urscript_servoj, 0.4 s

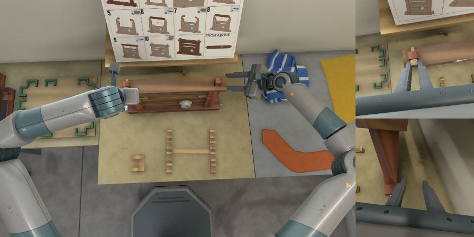R joints 92 53 -107 82 -49 43 -67, 742 -282 147, 32 63 -71, 94 -33 13, 44. L joints 99 32 -82 110 -103 94 76, 654 121 302, 42 0 -91, 0 -100 0, 17. Torso joints 682. Base. Camera 363 -51 1110, 23 -1 -97, -4 -100 0
servoj([1.6093, 0.9312, -1.8650, 1.4235, -0.8610, 0.7456, -1.1622]) # right
rq_move(167) # right
servoj([1.7238, 0.5648, -1.4321, 1.9117, -1.7982, 1.6348, 1.3228]) # left
rq_move(222) # left
set_torso([0.682])
set_base([0.000, 0.000, 0.0000])

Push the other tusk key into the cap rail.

servoj([1.3488, 0.6894, -1.6914, 1.1033, -0.6707, 0.6965, -1.3080]) # right
servoj([1.7235, 0.5655, -1.4329, 1.9119, -1.8059, 1.6326, 1.3222]) # left
rq_move(188) # left
set_base([0.000, 0.000, -0.0001])
